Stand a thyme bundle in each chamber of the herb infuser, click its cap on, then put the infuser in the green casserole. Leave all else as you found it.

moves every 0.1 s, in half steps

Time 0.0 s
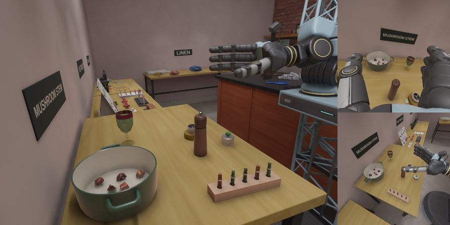C518 R544518402401508485484486598153t500408676i530590678m500590678r470590678e653417463

hold
Ri500503499r500503499
Ri500513494r500513494
Ri500520490r500520490
Ri500528483r500528483
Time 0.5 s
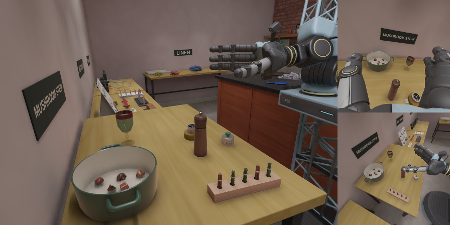C518 R544518402401508485484486598153t500408676i530601673m500590678r470601673e653417463

Ri500522485r500522485
Ri500512490r500512490
Ri500506494r500506494
Ri500504496r500504496
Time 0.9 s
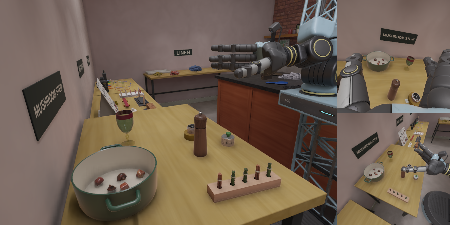C518 R544518402401508485484486598153t500407676i530620662m500590678r470620662e653417463

Ri500505495r500505495
R499504496t500504500m500497500
R500514489500498497500t500507500m500493500
R498530474499498493500t500510500m500490500
R498548459499496487500t500510500m500490500
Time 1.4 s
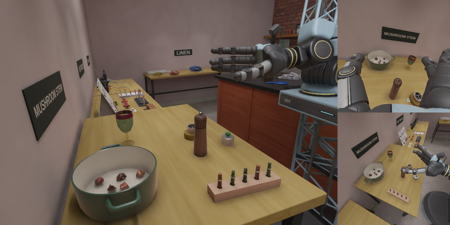C518 R544521399402510484483487598146t500414676i530619662m500583679r470619662e650418461

R495564442501492480500t500510499m500490499
R496576433500490473500t500508499m500490499
R495580429500488467500t500507499m500489499
R493582428501488466500t500506500m500489500
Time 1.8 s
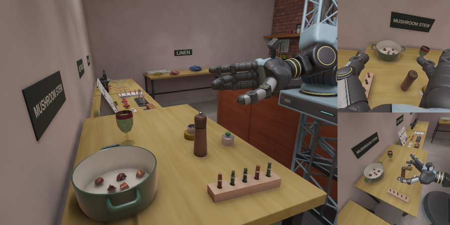C518 R543534388405523480477490597124t500424676i530619662m500571678r470619662e642422455

R492584429503486465500t500507500m500489500
R495584429503486462500t500507500m500489500
R493584430504488463500t500508500m500489500
R493584430506490465500t500509500m500489500
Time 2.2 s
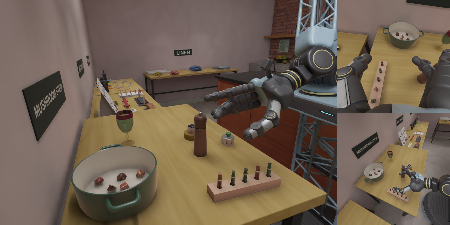C518 R542552373416546473467496594104t500431676i530619662m500558678r470619662e633427449

R494584437506490471500t500509500m500488500
R495576450504492478500t500509500m500488500
R497560470502494485500t500509500m500488500
R499542484502496490500t500509500m500488500
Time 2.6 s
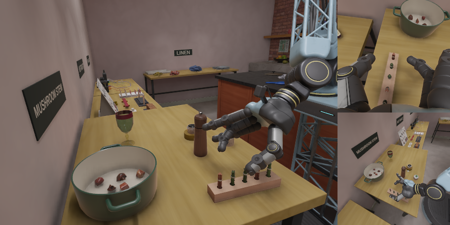C518 R541571360428563470461499592078t500442676i530619662m500543678r470619662e623434442

R500524494t500509500m500488500
R500508500t500509500m500488500
Rt500511500m500489500
Rt500512500m500489500
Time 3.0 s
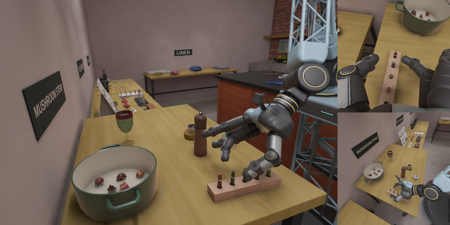C518 R541574360430564470460500592054t500452676i530619662m500529678r470619662e621435441

Rt500512500m500496500
Rt500512500m500496500
R500500500t500512500m500497500
Rt500512499
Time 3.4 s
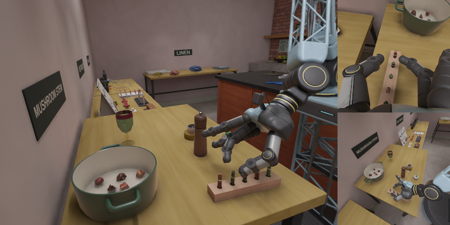C518 R541574360430564470460500592037t500463676i530619662m500523678r470619662e621435441

Rt500509500m500500501
Rt500505499i500504496m500491498r500504496
Rt500501500i500505495m500499500r500505495
Rt500503500
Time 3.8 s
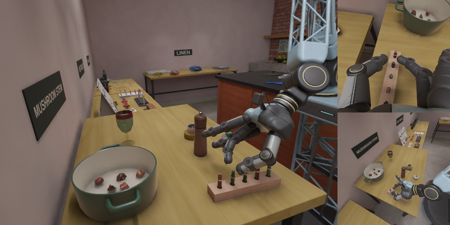C518 R541574360430564470460500592021t500473676i530619662m500517677r470619662e621435441

R501504501t500502500m500499500
R503510503t500508498i500503498m500489496r500503498
R503520503t500501500i500506495m500502500r500506495
R503528503t500502500i500505496m500505501r500505496
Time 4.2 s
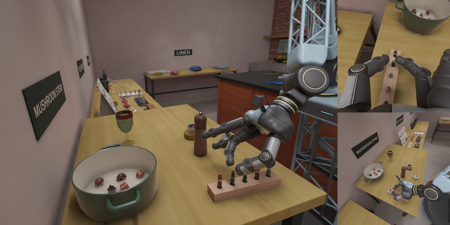C518 R541575360430564470460500592013t500477675i530620661m500513676r470620661e620436440

R501532501i500504496r500504496
R501528499i500502498r500502498
R501520499
R500510500
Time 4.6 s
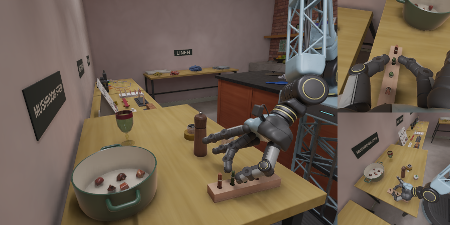C518 R542581360430564470460500592020t500477675i530624657m500520678r470625657e616439438

hold
hold
hold
Rt500503500m500496500
Rt500504500
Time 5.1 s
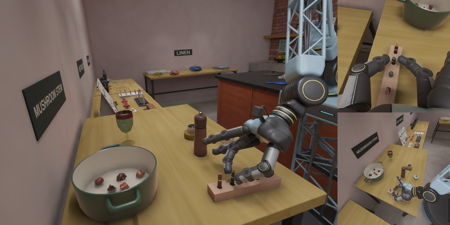C518 R542582360430564470460500592019t500478675i530625657m500520678r470625657e615440438

Rm500496500
Rt500504500m500496500
Rt500504500m500496500
Rm500496500
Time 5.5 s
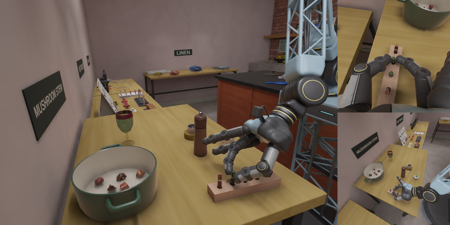C518 R542582360430564470460500592010t500482675i530625657m500515678r470625657e615440438

Rt500499500m500499499
Rt500502499i500497503m500495498r500497503
Rt500503499i500493506m500493497r500493506
Rt500504499
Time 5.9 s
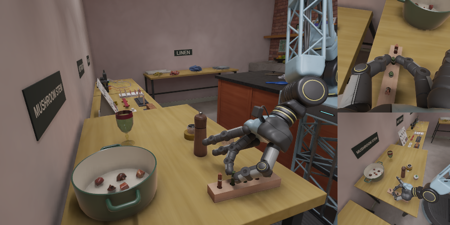C518 R542582360430564470460500592008t500482675i530621661m500514677r470621661e615440438

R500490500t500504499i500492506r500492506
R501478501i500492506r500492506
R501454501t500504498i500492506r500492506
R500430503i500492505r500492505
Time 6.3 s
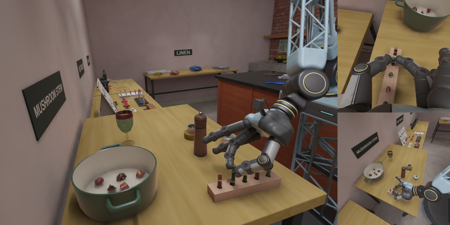C518 R542578360430564470460500592008t500483675i530613667m500514677r470613667e619437440

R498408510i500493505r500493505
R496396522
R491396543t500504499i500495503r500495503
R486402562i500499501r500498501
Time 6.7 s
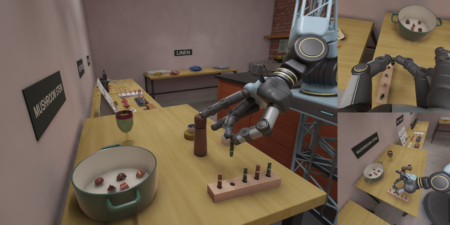C518 R541555366430564470460500592008t500483675i530605672m500514677r470605672e633426449

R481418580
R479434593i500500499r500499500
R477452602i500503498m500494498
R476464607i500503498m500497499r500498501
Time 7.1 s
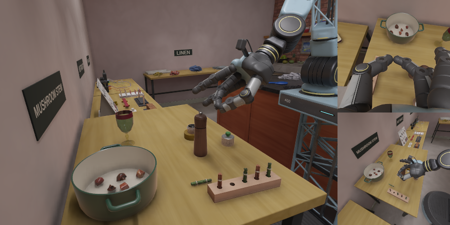C518 R537543382430564469460500592000t500486674i530605672m500509676r470603672e646419462

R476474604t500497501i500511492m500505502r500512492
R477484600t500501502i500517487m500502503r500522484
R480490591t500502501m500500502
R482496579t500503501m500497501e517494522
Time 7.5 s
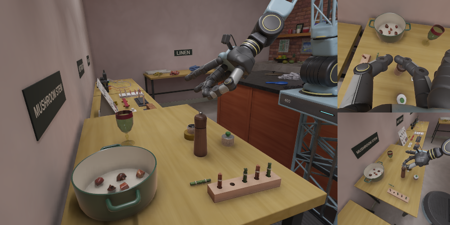C518 R532539403430564469460500592002t500486676i530622659m500511678r470621660e652416472

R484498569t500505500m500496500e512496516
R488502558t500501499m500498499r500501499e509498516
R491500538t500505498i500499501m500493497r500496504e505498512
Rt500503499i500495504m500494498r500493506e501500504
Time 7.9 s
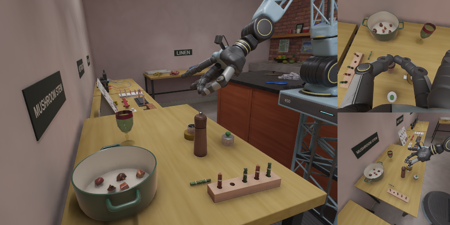C518 R530539415430564469460500592000t500488675i530623659m500508678r470623658e654416475

Ri500494505r500493506
Rr500493506
Rt500503499i500496503r500493505
R500502497501500499500t500502499m500497498r500495503
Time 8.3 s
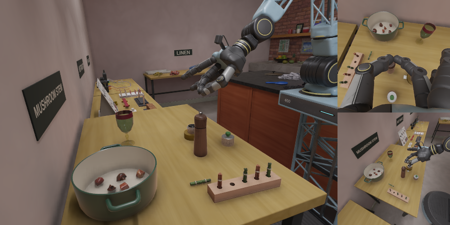C518 R530539414430564470460500592000t500488676i530616664m500508678r470614666e654416475

R496508490503500494500t500497499i500502498m500503499r500502498
R493510487503500492500t500489500i500507494m500512500r500510492
R493510487t500487500i500509492m500514500r500511491
R497508494502500496500
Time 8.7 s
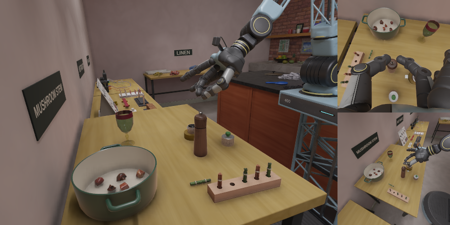C518 R529541412432568471460500592017t500479676i530622659m500519678r470622659e652416472

R499506496503500494500
R497504494r500502499
R498502491502500496500t500499500
R497504494502500496500
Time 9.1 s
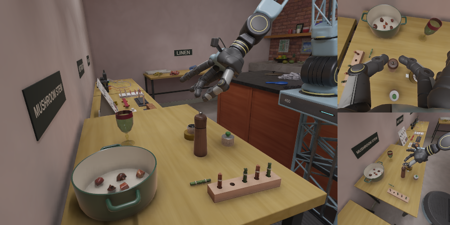C518 R528542411435570471460500592024t500475676i530625657m500523678r470625657e652417469

R498506491502500496500
R497510494503502494500
R497510494503502494500
R497506494503500494500
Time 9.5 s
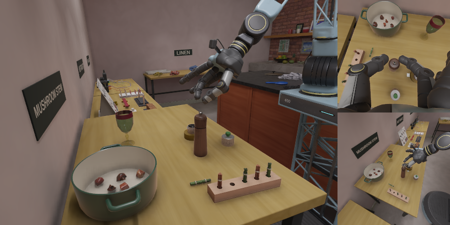C518 R528543409437573473461500592024t500475676i530625657m500523678r470625657e652417464

R499506493
R497502494503500497500e511504465
R496500493502500496500e513506452
R496502484503500492500e514510438
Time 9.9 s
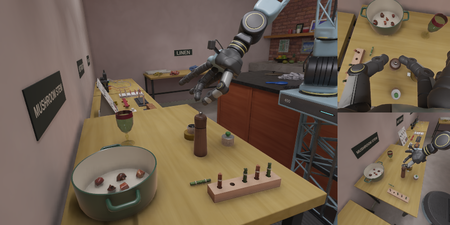C518 R528544408439575474460500592024t500475676i530625657m500523678r470625657e654418458

R494506481505500490500e510514434
R494508484506500489500e507516439
R493508487506500489500e501514450
R495510488506500489500e496514460
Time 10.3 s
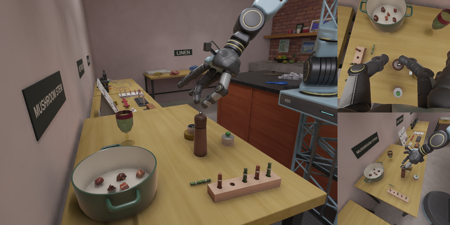C518 R527546405445580476460500592024t500475676i530625656m500523678r470625657e655421446

R495510486506500489500e492514464
R491512481508496485500e482516462
R490516477511490479500e469522458
R488516478512480481500
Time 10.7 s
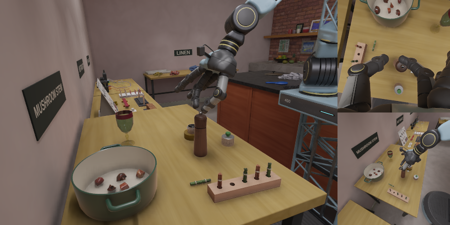C518 R525549401456588480456499590024t500475676i530625656m500523678r470625657e651424438

R491512484511470485500
R493506493508464488500
R493508493506462489500
R493508490507462490500
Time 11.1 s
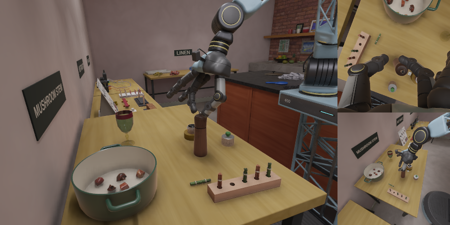C518 R524551398470592476435498576024t500475676i530625656m500523678r470625657e643427438

R495508488509462492500
R495506491509462492500
R493508490509462492500
R492508488509462492500
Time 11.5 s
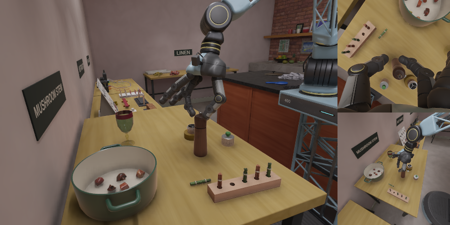C518 R523552396480595475418498558024t500475676i530625656m500523678r470625657e635430437

R493506487509464495500
R493508490510464496500
R495508488512462495500
R495508488512462495500
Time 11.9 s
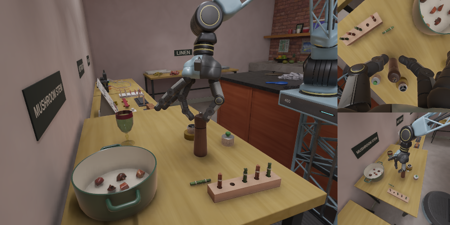C518 R522554393492597479405498530024t500475676i530625656m500523678r470625657e629434435

R495508486511464498500
R496506490511464498500
R496508487513462499500e483520478
R496508487513462499500e485518478
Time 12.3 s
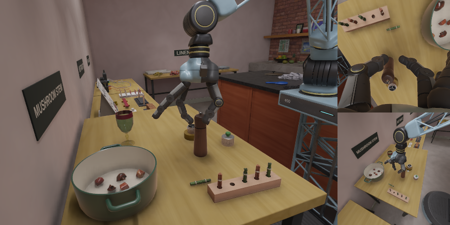C518 R521556391497599486400498503024t500475676i530625656m500523678r470625657e624437432

R498508486511464500500e487518480
R496506487511464500500
R495508488513464502500
R496510487511462503500
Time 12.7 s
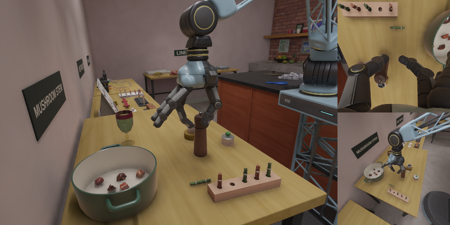C518 R520557389499600494403498477024t500475676i530625656m500523678r470625657e622441428

R498510486511462503500
R498508489508462503500
R496508487506462503500
R498510489503462503500
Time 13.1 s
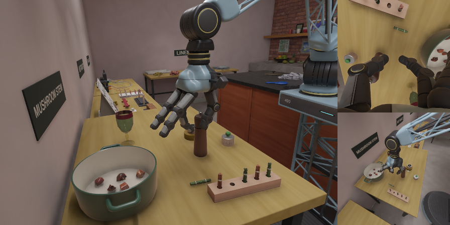C518 R520559386498600499413498451024t500475676i530625656m500523678r470625657e620443427

R498510489501462501500
R498510489500460500500
R495510488500460500500
R495510488500462500500
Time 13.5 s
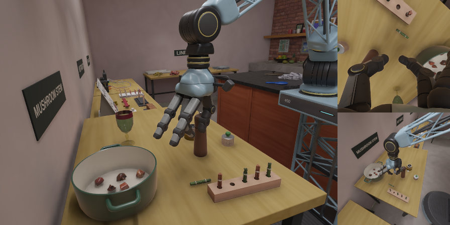C518 R519562384498600498430498428024t500475676i530625656m500523678r470625657e617444428

R496510487500462500500
R498512489500462500500
R498512489500460500500
R496512487500462500500
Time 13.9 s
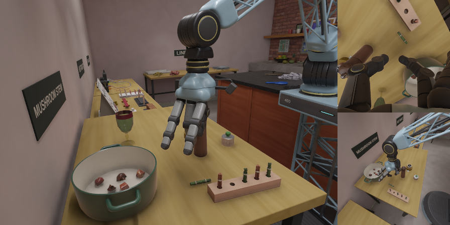C518 R519564381499600498453498412024t500475676i530625656m500523678r470625657e614445429

R495514486500462500500
R496514484499462501500e487510498
R495514486499460501500e487510498
R496516484500460500500
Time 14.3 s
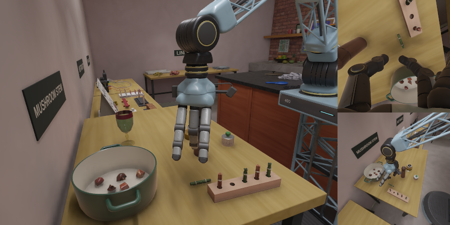C518 R518567378499600497480497402024t500475676i530625656m500523678r470625657e611447429

R495520483500462500500
R493532474499468499500
R490544466500474500500
R489562461500482500500
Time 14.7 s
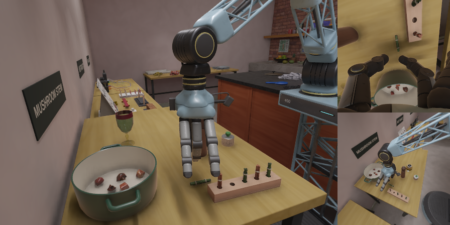C518 R516574372500600497502497400024t500475676i530625656m500523678r470625657e606452427

R490572463
R492562477
R498542489
R500520497
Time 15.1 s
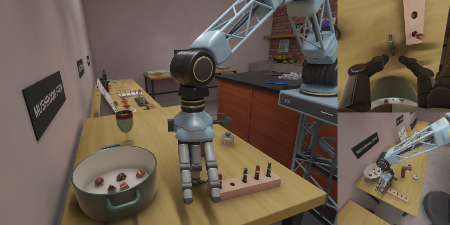C518 R515586368501600497504497400024t500475676i530625656m500523678r470625657e601460423

hold
hold
hold
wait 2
R500504503
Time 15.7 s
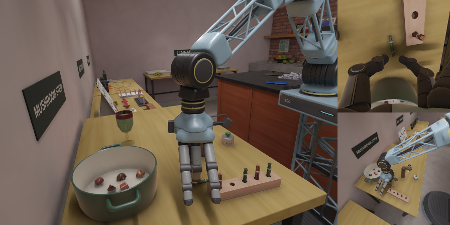C518 R515586368500600497503497400024t500475676i530625656m500523678r470625657e601460423

R503510506
R503520506
R503526503
R501526501
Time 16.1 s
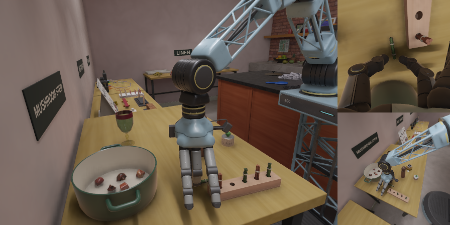C518 R515591368500600497503497400024t500475676i530625656m500523678r470625657e600461423

R500520500
R499514501
R500512500
R500510500
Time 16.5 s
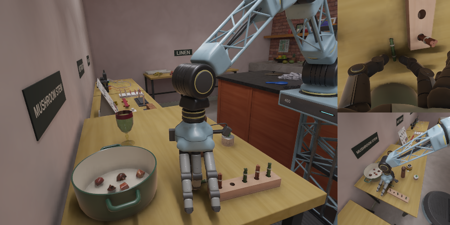C518 R515593368500600497503497400024t500476675i530625656m500523678r470625657e599462422

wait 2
R500504500t500499501
R500502500t500500501m500499500
R500500500t500504500m500495500
Rt500504500
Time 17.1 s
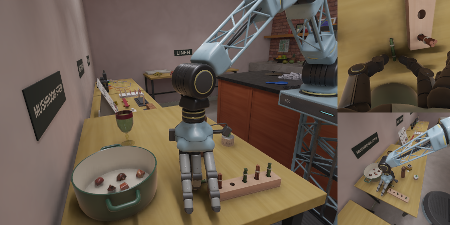C518 R515592368500600497503497400022t500476676i530625656m500521678r470625657e599462422

Rt500505500m500495500
Rt500504500m500495500
Rt500504500m500495500
Rt500505500m500495500
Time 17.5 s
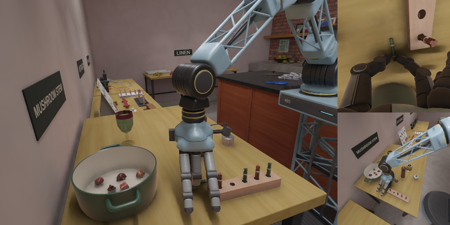C518 R515592368500600497503497400011t500481676i530625656m500515678r470625657e599462422

Rm500495500
Rt500504500m500495500
Rt500505500m500495500
Rt500501500i500500501m500498499
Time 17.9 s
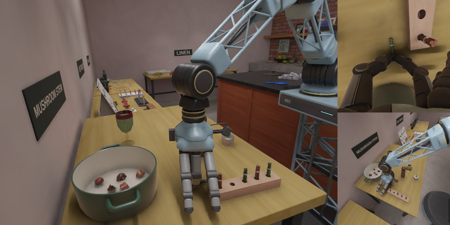C518 R515592368500600497503497400004t500484676i530625656m500511679r470625657e599462422

Rt500503498i500497503m500494497r500497502
Rt500504498i500493506m500492496r500493506
Rt500505498i500493506m500492497r500493506
Ri500492506r500492506
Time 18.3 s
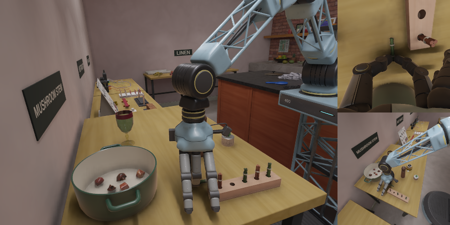C518 R515592368500600497503497400003t500485676i530620661m500510678r470619662e599462422

R497496500i500492506r500492506
R493494501500502500500i500492506r500492506
R480494499500510500500i500492505r500492505
R466496499500516500500i500492505r500493504
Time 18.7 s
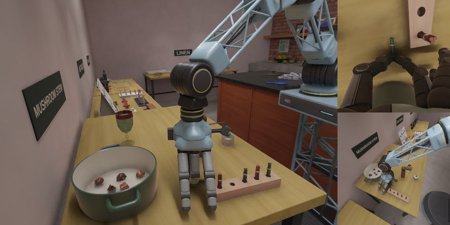C518 R514592369500600497502497400002t500485676i530612667m500510678r470611668e599463422

R458498495500518500500i500492505
R459500497500518500500i500492504r500495503e485528487
R472504499499512501500r500494503
R486506499499506501500
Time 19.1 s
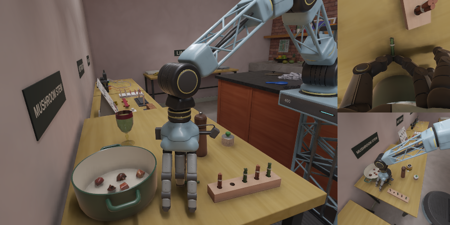C518 R506592368500600497489497401002t500485676i530600673m500510678r470603672e595468420

R496504501
hold
hold
hold
Rt500504499m500495498
